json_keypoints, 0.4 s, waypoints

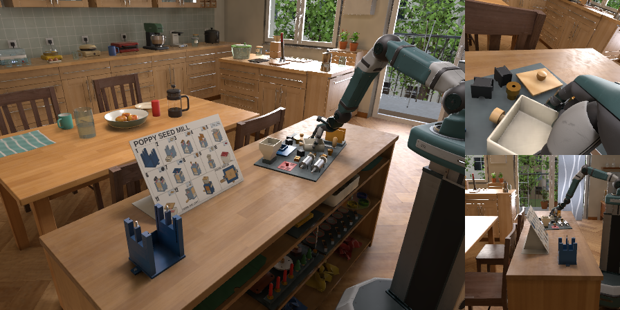R 77 -646 844, 35 -20 -91, -50 -87 0, 53, tips 15 1 125, 15 94 126, 7 44 74. Base. Camera 1098 579 1474, -38 -83 -42, -91 42 1
{"arm": {"points": [34.2, -621.9, 953.5, 94.9, -614.4, 844.0, 58.5, -678.1, 843.9], "thumb": [15.0, 0.6, 124.8], "index": [14.8, 93.8, 125.8], "middle": [6.6, 43.9, 73.6]}, "base": [0.0, 0.0, 0.000]}

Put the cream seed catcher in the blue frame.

{"arm": {"points": [34.8, -621.7, 962.4, 90.9, -621.5, 852.6, 62.6, -671.0, 852.8], "thumb": [16.0, 17.6, 124.8], "index": [15.8, 77.7, 126.6], "middle": [6.6, 44.0, 68.3]}, "base": [0.2, 0.0, 0.000]}
